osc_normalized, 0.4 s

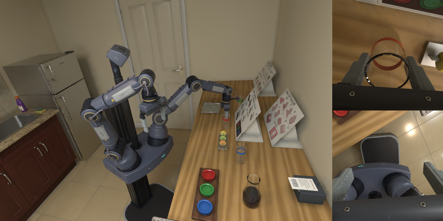R 359 -114 505, 0 0 -100, 0 -100 0, 110. L 351 672 126, 0 1 -100, 50 -87 -1, 58. Base. Camera 952 -629 991, -62 62 -48, 75 64 -13

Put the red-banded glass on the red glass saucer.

[0.000, 0.000, 0.000, 0.000, 0.000, 0.000, -1.00, 0.000, -0.009, 0.006, 0.000, 0.000, 0.000, 0.05, 0.000, 0.000, 0.000]
